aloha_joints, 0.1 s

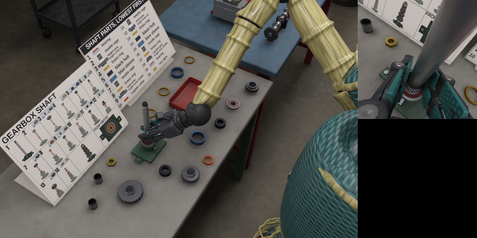R joints 125 12 50 122 37 44 112, 688 153 90, 66 40 -64, 52 -86 0, 27. Torso joints 503. Base. Camera 48 746 1223, 41 -49 -77, -77 -64 0
[2.183, 0.218, 0.878, 2.137, 0.652, 0.769, 1.958, 0.24, 0.503, 0.000, 0.000, 0.000]

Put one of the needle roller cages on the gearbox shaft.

[2.188, 0.214, 0.875, 2.134, 0.665, 0.761, 1.952, 0.41, 0.502, 0.000, 0.000, 0.000]
